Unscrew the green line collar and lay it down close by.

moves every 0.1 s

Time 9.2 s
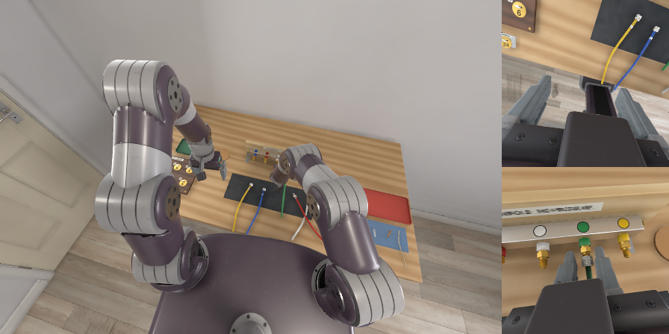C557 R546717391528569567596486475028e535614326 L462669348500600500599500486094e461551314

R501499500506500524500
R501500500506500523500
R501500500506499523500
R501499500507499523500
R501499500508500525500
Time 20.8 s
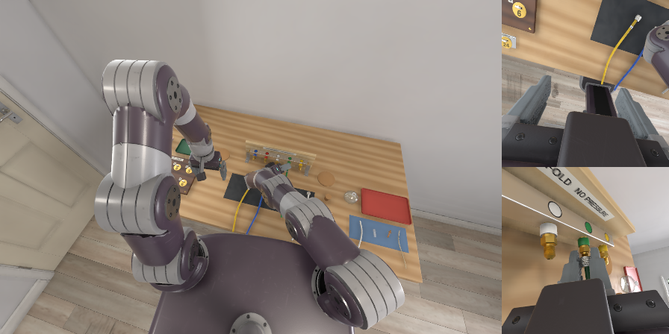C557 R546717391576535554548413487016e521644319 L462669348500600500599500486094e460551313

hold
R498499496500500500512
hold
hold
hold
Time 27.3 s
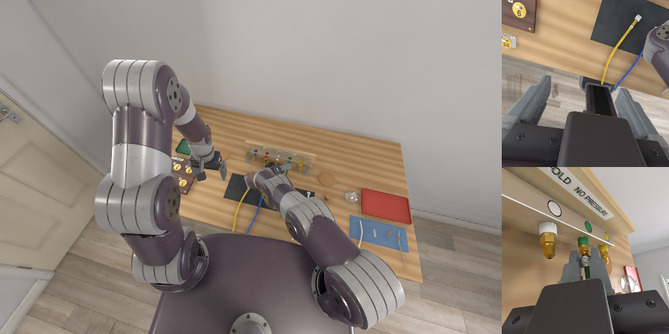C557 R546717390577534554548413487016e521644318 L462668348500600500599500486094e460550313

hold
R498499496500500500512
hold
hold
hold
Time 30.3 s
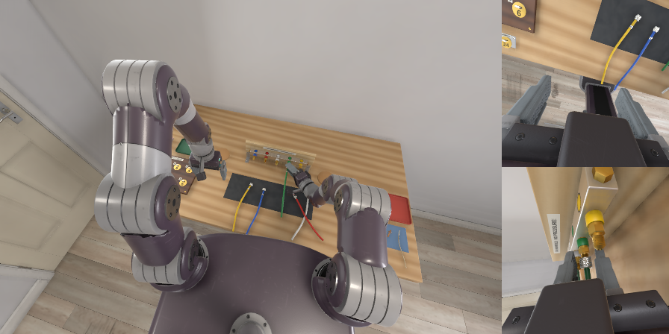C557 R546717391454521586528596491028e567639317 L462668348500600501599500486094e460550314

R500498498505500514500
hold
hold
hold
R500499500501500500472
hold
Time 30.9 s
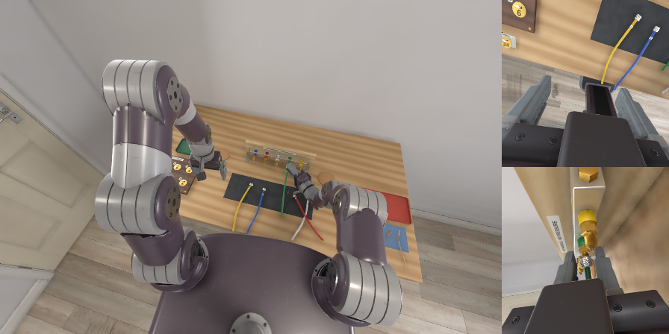C557 R546717391452515587520598494028e568645315 L462668348500600500599500486094e460550314

hold
hold
R500499499499500498500
R499499499497500491500
R499499499495500482500
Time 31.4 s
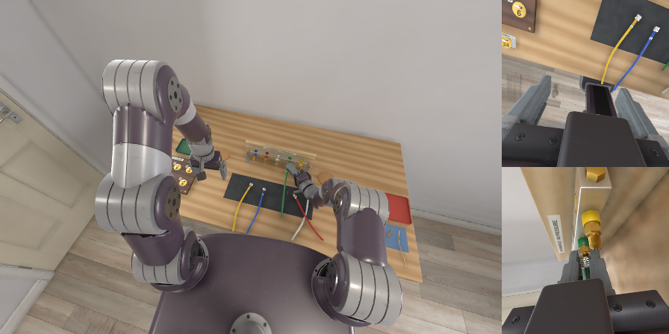C557 R546717391454521586528596492016e568642316 L462668348500600500599500486094e460551314

R499499499494500475500
R499499499493499472500
R499499500492499470500e483465504 Le500500500
R499499499492499469500
R499499500492499468500
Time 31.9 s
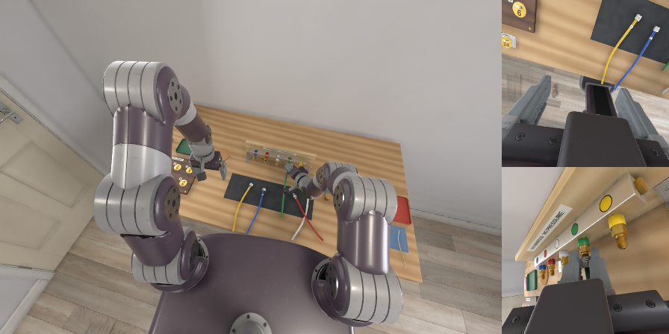C557 R546717391475552581573566480016e560624320 L462669349500600500599500486094e461551314

R499499500492499469500
R499499500492499471500
R499499500493499474500
R499499500494499477500
R499499500494499479500
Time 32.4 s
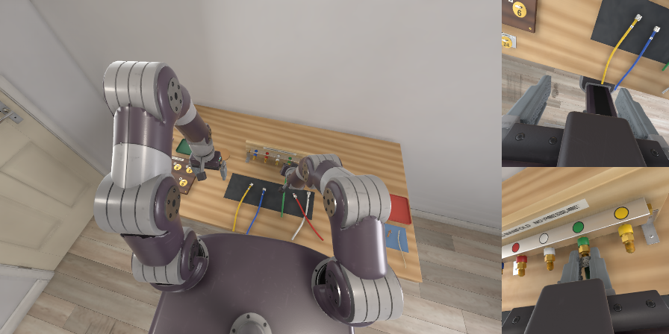C557 R547717391506568573595520474016e547616320 L462669349500600501599500486094e461551314

R499499500494499480500
R499499500494498480500
R499499500494498479500
R499498500494499477500
R499498500494499475500
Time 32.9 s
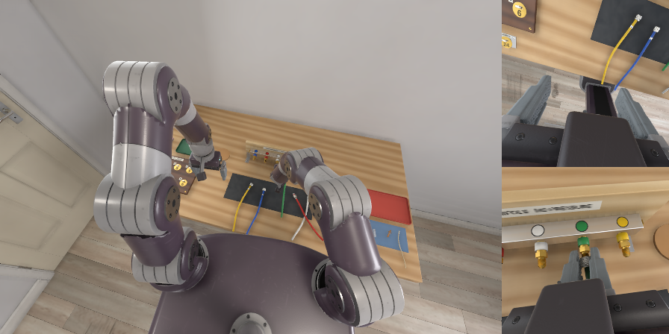C557 R546717391534568565594477474016e536615324 L462669348500600501599500486094e461551314

R499498500494499474500
R499498500493498472500
R498499499493498471500
R498499499492499470500
R498499498492499470500
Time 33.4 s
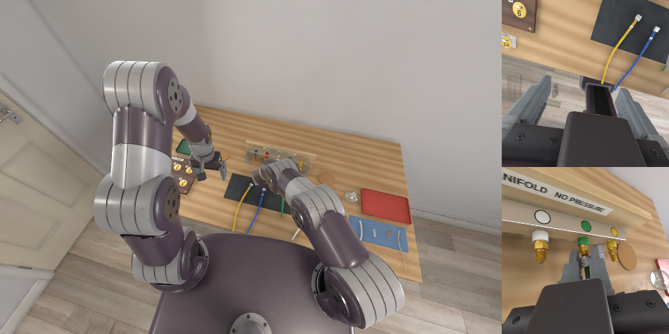C557 R546717391563552557572434480016e523629324 L462669348500600501599500486094e461551314

R498499498493498474500
R498499497494498478500
R498499497496499487500
hold
hold
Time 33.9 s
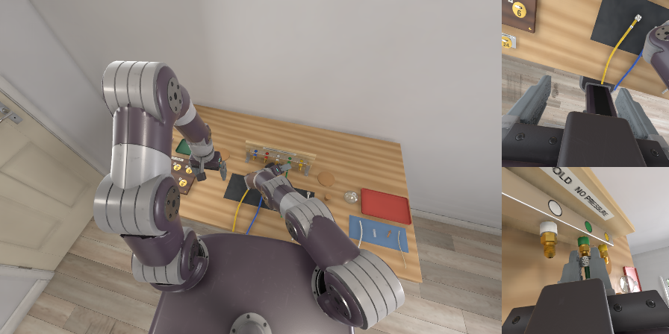C557 R546717390577534555548413487016e521645318 L462669348500600500599500486094e460551313

hold
R498499497500500500512
hold
hold
hold
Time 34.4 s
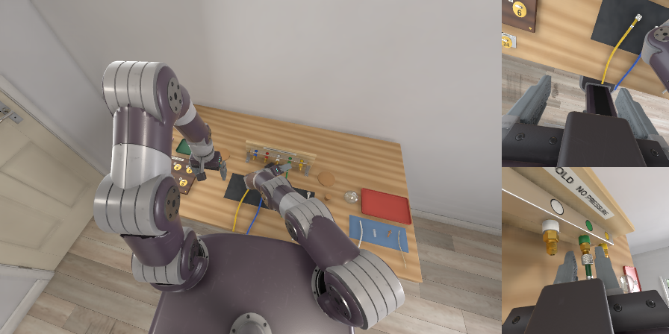C557 R546717390577534555548413487028e521645318 L462669348500600501599500486094e461551314

R501499500501500505500
R502499501503500514500
R502499502506500522500
R501499501508500527500
R501498499508500530500
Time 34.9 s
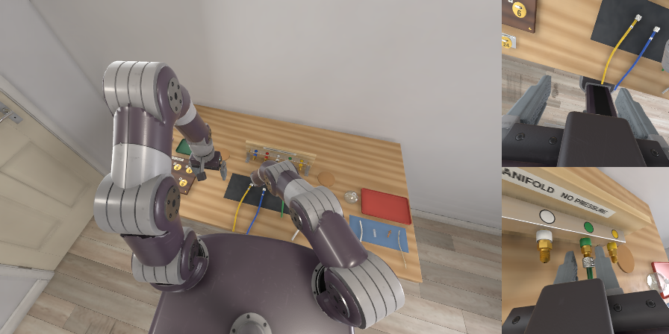C557 R546717391562552559573435481028e523631323 L462669348500600500599500486094e461551314

R501498498508500531500
R501499499508501531500
R501500499507500530500
R501499499507500528500
R501499499506500526500
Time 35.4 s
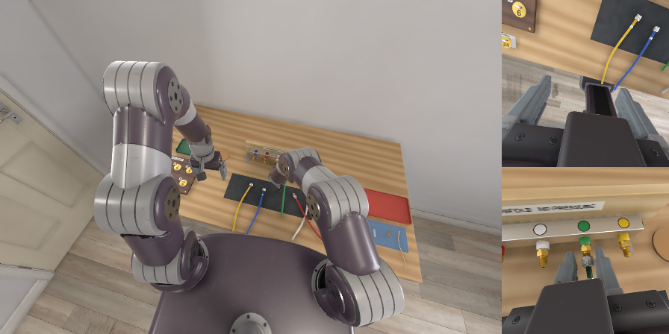C557 R546717391530568567595484475028e534616324 L462669348500600500599500486094e461551314

R501499500506500524500
R501499500506499523500e526501488
R501499500507499522500
R501499500507500522500
R500499500507500523500
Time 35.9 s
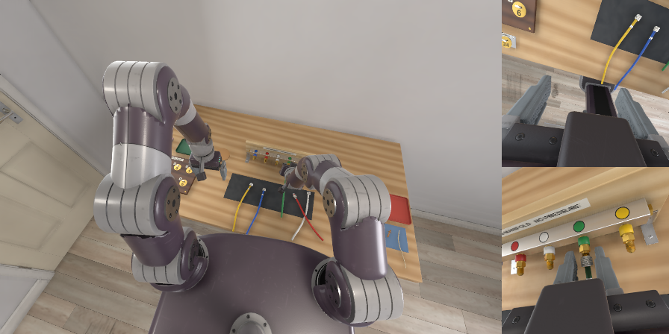C557 R546717391502567574593525475028e546615319 L462669348500600500599500486094e461551314

R500499500507499524500
R500499501508499526500
R500499501509499530500
R500498500510499532500
R500499499510499533500
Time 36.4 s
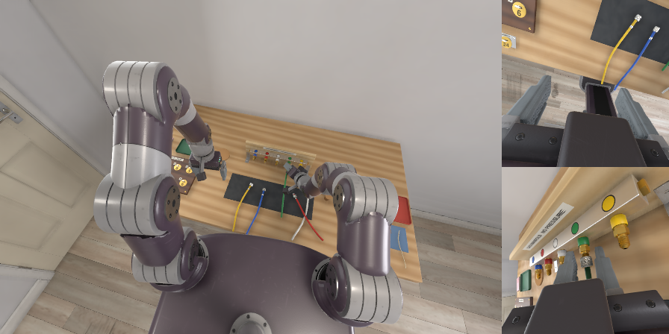C557 R546718391474553581572566480028e559623318 L462669348500600501599500486094e461551314

R500499500510499532500
R500498500510500532500
R500498499509500529500
R500498499508500526500
R500498499507500518500
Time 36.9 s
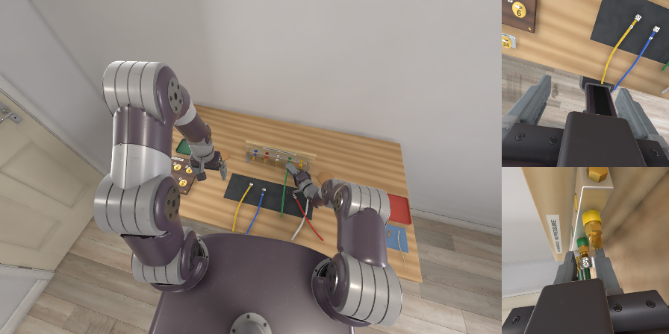C557 R546718391453519586524597492028e567642315 L462669348500600501599500486094e460551314

R500498498504500509500
hold
hold
hold
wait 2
R499499501
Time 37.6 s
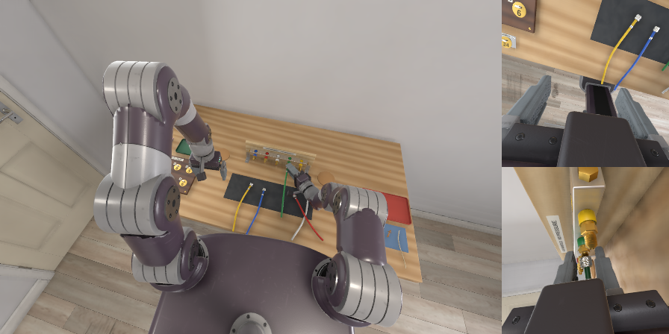C557 R546718391453515587520598494028e568646314 L462669348500600500599500486094e460551314

hold
hold
hold
R500498499501500500472
hold
R500499499
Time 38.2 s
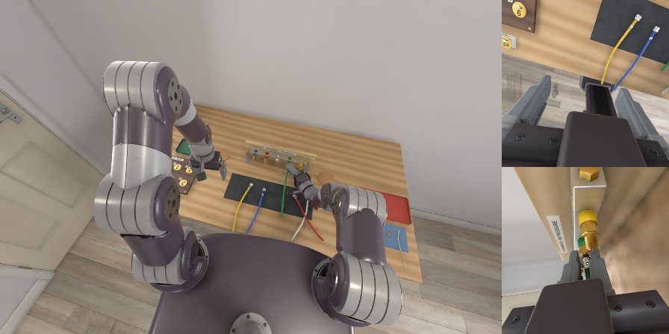C557 R546717391453514587520598495016e567646314 L462669348500600500599500486094e460551314

hold
R500499498499500496500
R501499498497500488500
R501499498495500480500
R500499498493500475500
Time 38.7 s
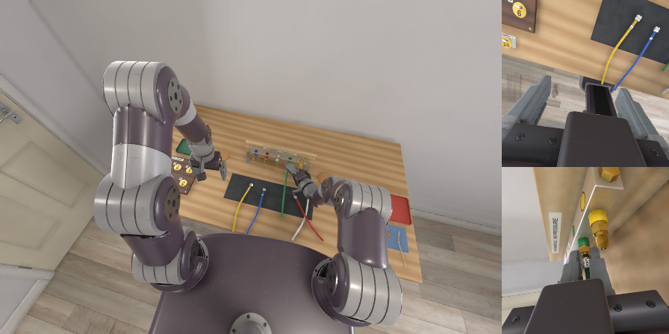C557 R546718391458529586540591489016e567639315 L462669348500600500599500486094e461551313

R500498498492499473500
R500498498492499472500
R500498498493499472500
R500498498493499472500
R500498498493499472500
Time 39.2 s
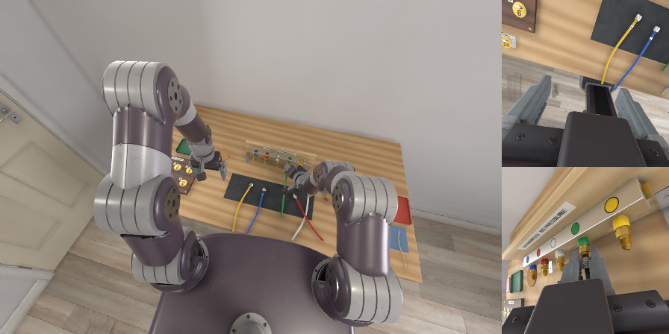C557 R546718391481558580580556479016e558622318 L462669348500600500599500486094e461551313

R500497498493499474500
R500497498494499477500
R500497498494499479500
R500497498495499481500
R499497498495499482500
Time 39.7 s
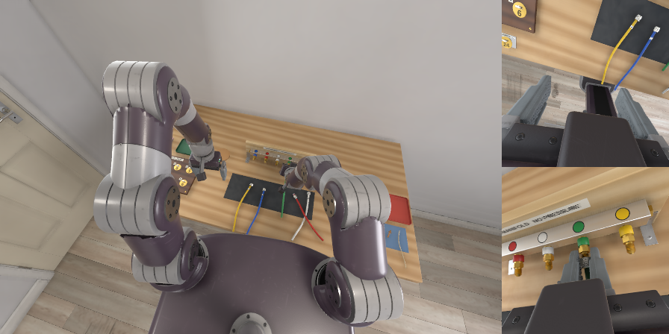C557 R547718391508569572595516475016e546616319 L462669348500600500599500486094e461551313

R499497498495499482500
R499497498495499481500
R499497499495499480500
R499497499495499479500
R499497499495499478500
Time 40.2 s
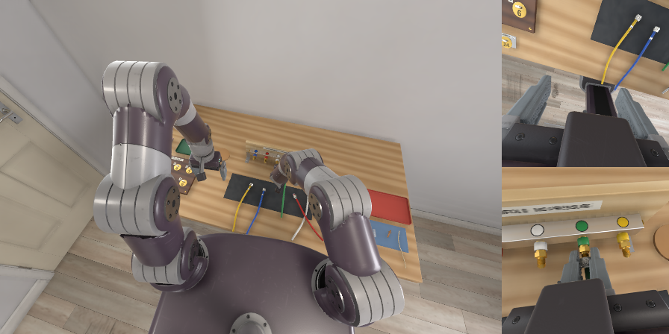C557 R546718391534568565594477475016e535616323 L462669348500600501599500486094e461551313

R499497499494499476500
R499497499494499473500
R498497498493499472500
R498497498493499472500
R497497497493498472500
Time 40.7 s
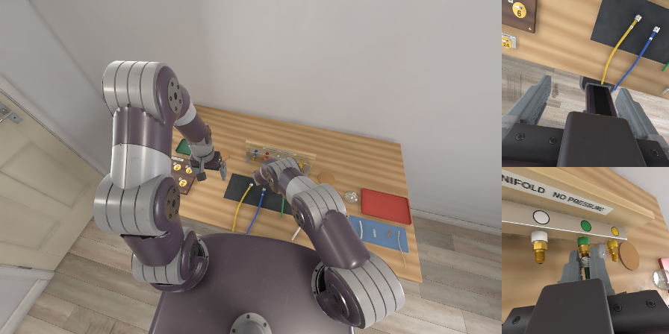C557 R546718390564551557571432481016e524628323 L462669348500600500599500486094e460551313

R497498497493498474500
R497498496494499477500
R497498496496499484500 L500499498
R497498496498499492500
hold
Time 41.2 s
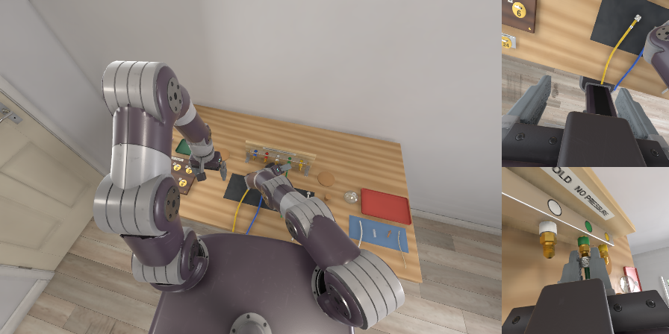C557 R546718390576534554548413488016e521645318 L462669348500600500599500486094e460551313

R497498496500500500500
hold
R497498496500500500512
hold
hold
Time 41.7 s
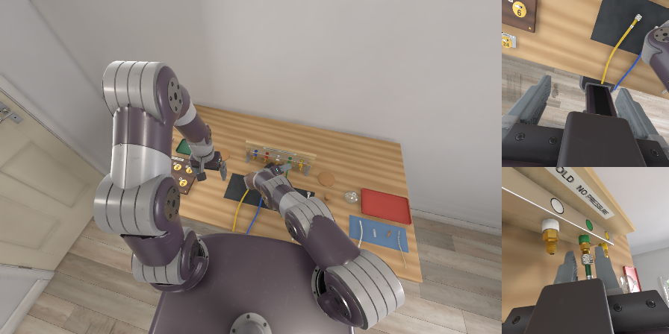C557 R546717390576534555548413488028e521645319 L462669348500600501599500486094e461551314

R501499499
R502500501502500505500
R502499502504500514500
R502498502506500522500
R501498500507500527500 L500499498
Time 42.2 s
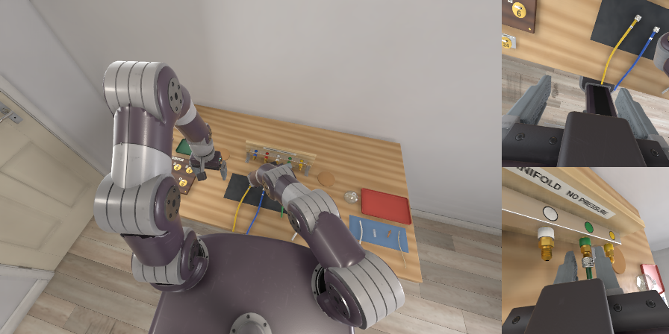C557 R546717391569544557562423484028e522635322 L462669349500600500599500486094e461551314

R501499499508501530500
R501499499508501532500
R502499499508500531500
R502499499508500530500
R501499499507500528500
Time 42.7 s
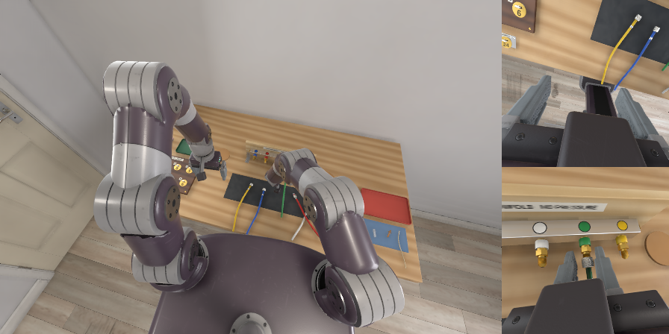C557 R546717391535567566594475475028e532617324 L462669349500600500599500486094e461551314

R501499499506500526500e527492490
R501499499506500524500
R501499499507500523500
R501500499506499522500
R501499500506499521500
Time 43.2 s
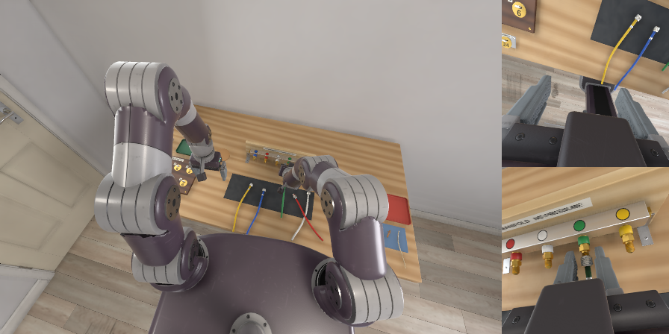C557 R546718391507569572595517475028e544616319 L462670349500600500599500486094e461552314

R500499501507499522500
R500499501507500524500
R500499500508500527500
R500499500509499529500
R500499500510499531500
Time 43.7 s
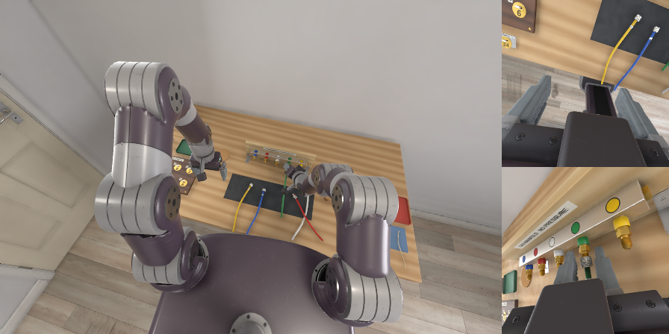C557 R546718391478556580577561479028e556622317 L462670349500600501599500486094e461551314

R499498499510499533500
R499498499510499533500
R500499499510499532500
R500499499509500529500
R500498498508500526500
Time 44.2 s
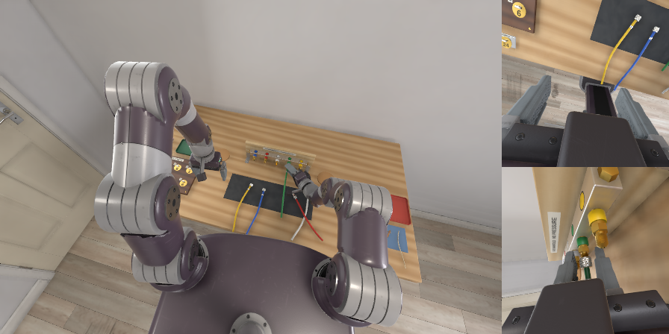C557 R546718391455525586532594490028e566639315 L462670349500600501599500486094e460551314

R500498498507500519500
hold
R500498499502500502500
hold
hold
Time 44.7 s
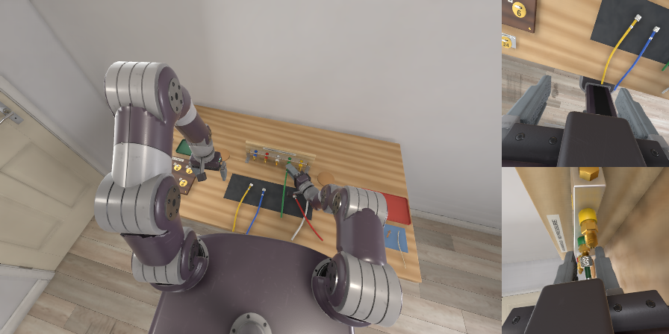C557 R546718391453515587520598494028e567647313 L462670349500600501599500486094e460551314

R500499500501500500472
hold
R500499499
R500499499500500500500
R500499499499500496500
R500499499497500488500
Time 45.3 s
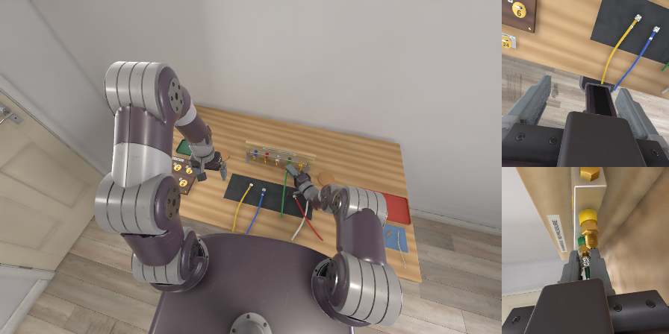C557 R546718391452515587521598495016e567646313 L462670349500600500599500486094e460551314

R500499500495500480500
R500499500493500475500
R499499500492499472500
R499499500492499471500
R499499500493499471500
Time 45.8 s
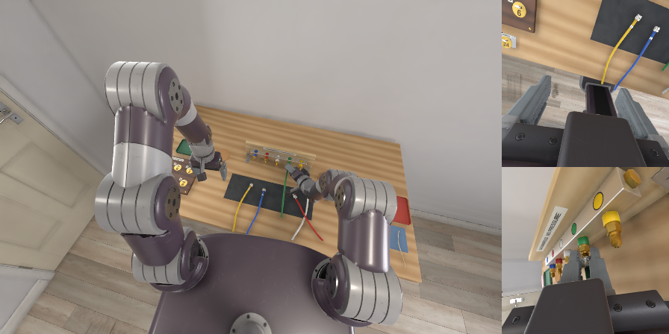C557 R546718391467545583562576483016e562628317 L462670349500600500599500486094e461552314

R500499500493499471500
R500498500493499472500
R500498500493499474500
R500498500494499477500
R500498500495499480500
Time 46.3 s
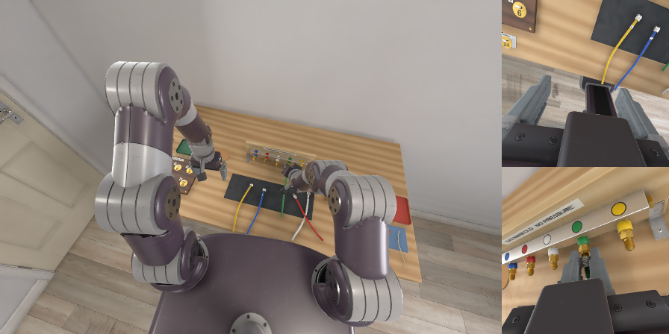C557 R547718391496565576591534475016e551618317 L462670349500600500599500486094e461551314

R500498500495499482500
R499498500495499482500
R499498500496499482500
R499498500496499481500
R499498500495499480500
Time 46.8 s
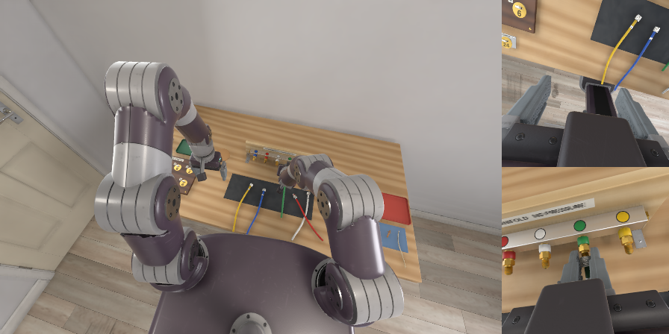C557 R546718391517570570596503474016e541616320 L462670349500600501599500486094e461551314

R499498500495499479500
R499498501494499477500
R499498501494498475500
R499498501493498473500
R499498500493499471500
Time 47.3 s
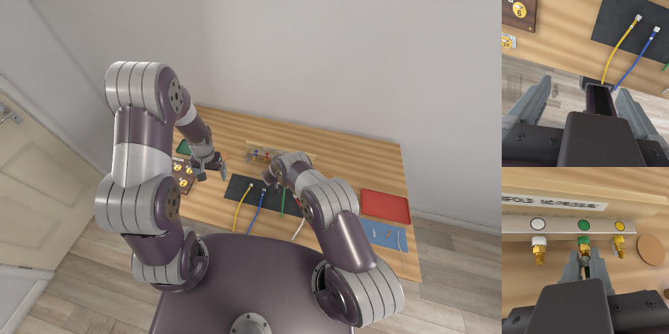C557 R546718391546564562588459476016e528622324 L462670349500600501599500486094e461551314

R499498500493499471500
R498498499493498472500
R498499499493498474500
R498499498494499477500
R498499498496499484500
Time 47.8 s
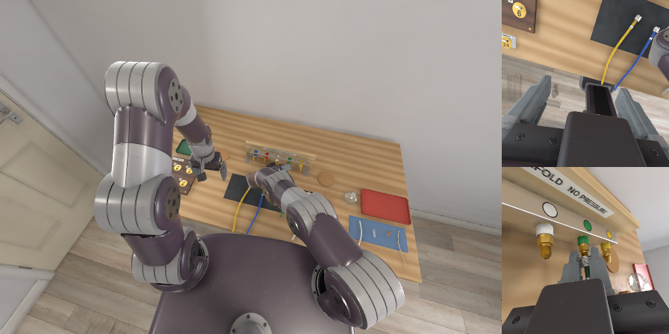C557 R546718390575538554553417485016e521643319 L462670348500600501599500486094e461551314

R498499498498499493500
hold
hold
R498499498500499500512
hold
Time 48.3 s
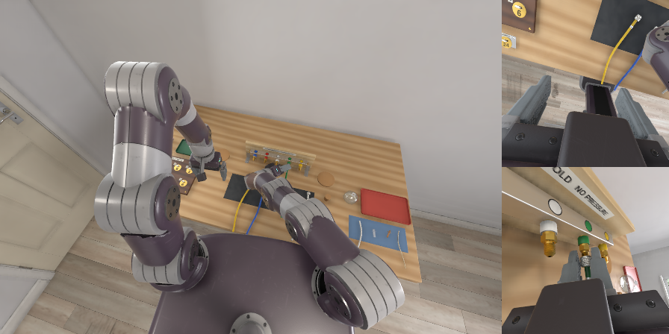C557 R546718390576534555548413487028e521647318 L462670348500600500599500486094e460551314

hold
hold
R501499499500500501500
R502499500502500508500
R502499502505500516500
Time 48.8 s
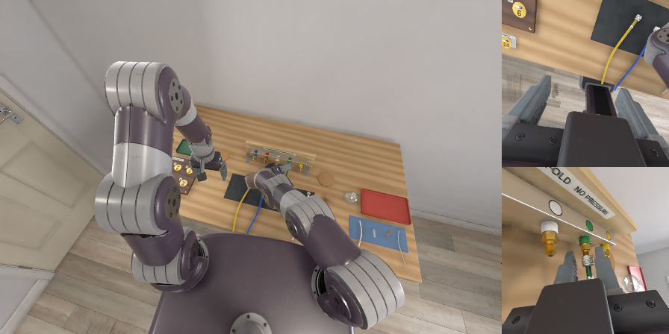C557 R546718391573539556554417486028e521644319 L462670349500600500599500486094e461551314

R501498501506500523500
R501499499507501527500
R501498499507501529500
R502499499507500530500
R502499499507500529500
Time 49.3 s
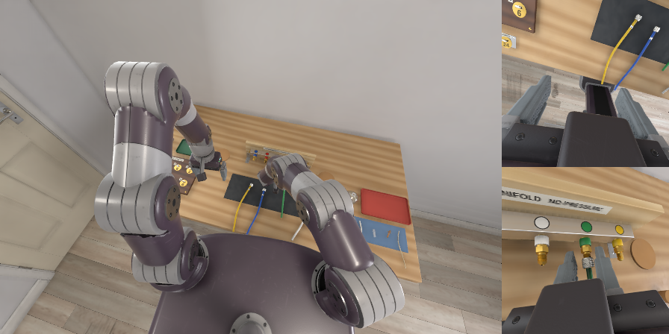C557 R546718391548562562587455478028e527623324 L462670349500600500599500486094e461551314

R501499498507500528500
R501499499507500526500
R501499499507500525500e526493489 Le500500500
R501499500506500523500
R500499499506500522500
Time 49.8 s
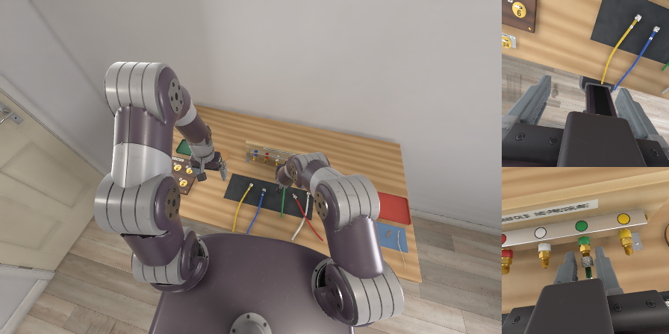C557 R546718391519569569597500474028e539616321 L462670349500600500599500486094e461552314

R500499499505499520500
R500499500505499519500
R501499501506500519500
R501499501507500520500
R500499500507499522500
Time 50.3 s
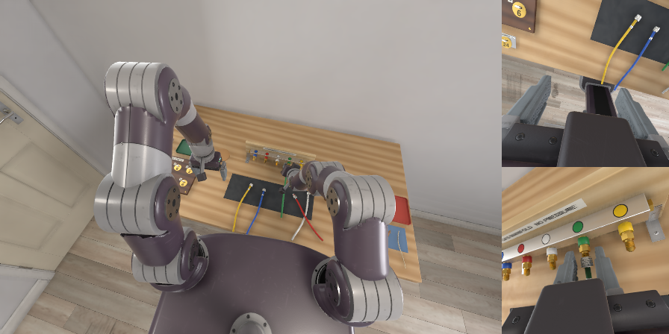C557 R546718391495565576590535476028e549618316 L462670349500600500599500486094e461552314

R500499500507499524500
R500498500508499527500
R500499500509499529500
R499499499509499531500
R499498499509500531500
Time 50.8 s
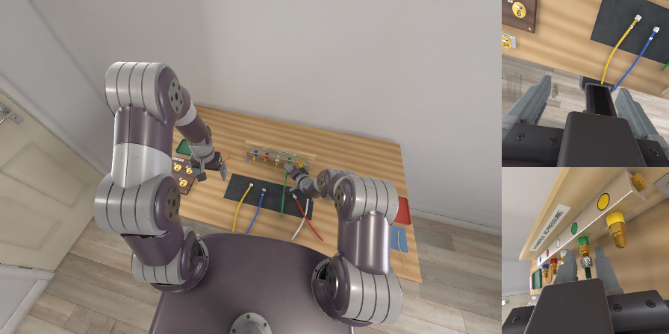C557 R546718391467545583561577483028e561627316 L462670349500600501599500486094e460552314

R500498499509500530500
R500499499509500528500
R500499499509500525500
R500498499508500521500
R500498499505500513500
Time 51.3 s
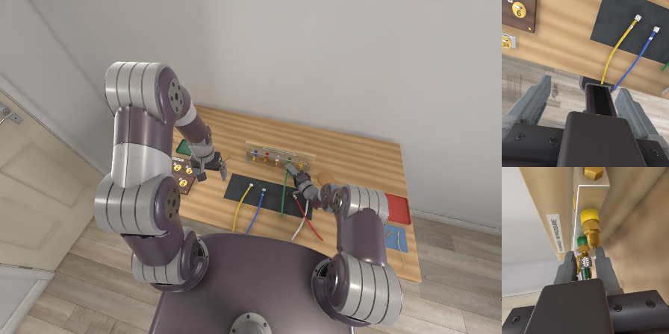C557 R546718391453517587522597493028e567645313 L462670349500600501599500486094e460552314

hold
hold
hold
R500499499501500500472
hold
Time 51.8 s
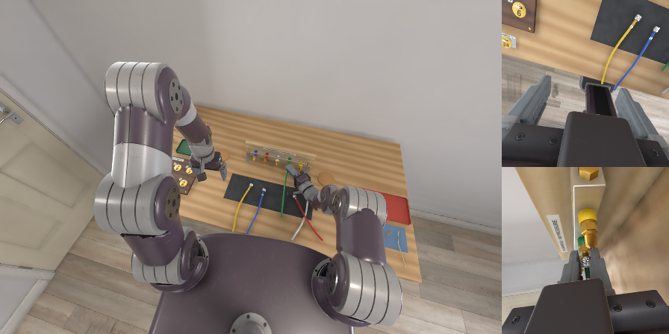C557 R546718391453514587520598495016e567648312 L462670349500600501599500486094e461552314

R500499499
hold
R500499499499500495500
R500499499497500488500
R500499499495500480500
R500499499493500475500
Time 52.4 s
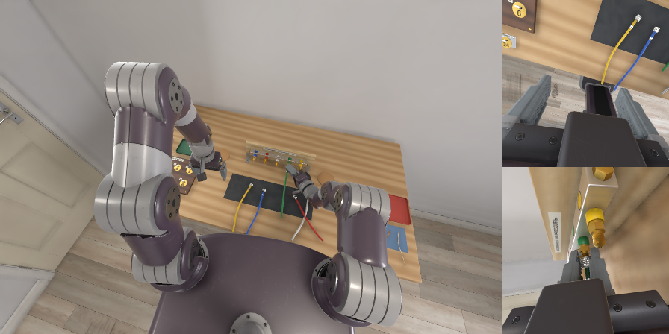C557 R546718391455522586531595492016e566640314 L462670349500600500599500486094e461552314

R500499499492499472500
R500498499492499471500
R500498499492499471500
R500498499493499471500
R500498499493499473500
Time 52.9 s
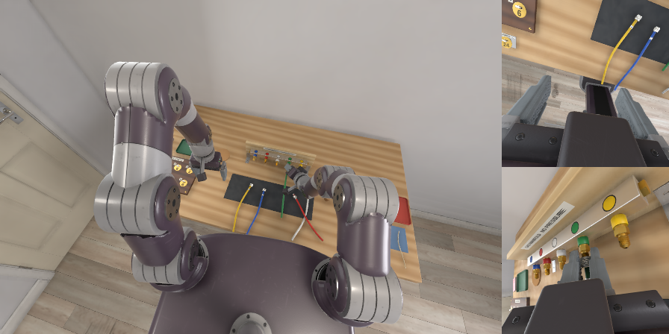C557 R546718391479556580578560479016e557623316 L462670348500600500599500486094e461552314

R500498499493499475500e479487496 Le500501500
R500498499494499477500
R500498499495499480500
R500498499495499482500
R500498499495499483500
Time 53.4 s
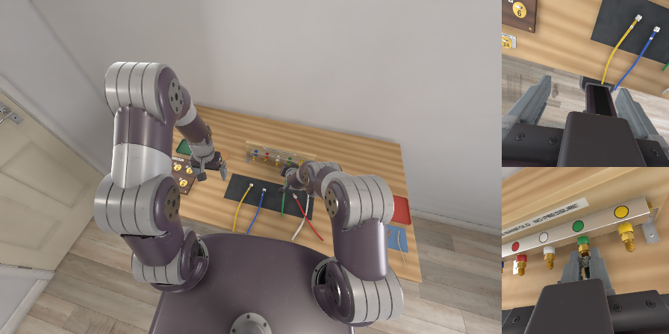C557 R547718391505568573595520474016e547618316 L462670349500600500599500486094e461551314

R499498499495499483500
R499498499496499482500
R499497500495499480500
R499497500494499479500
R499497500494499477500
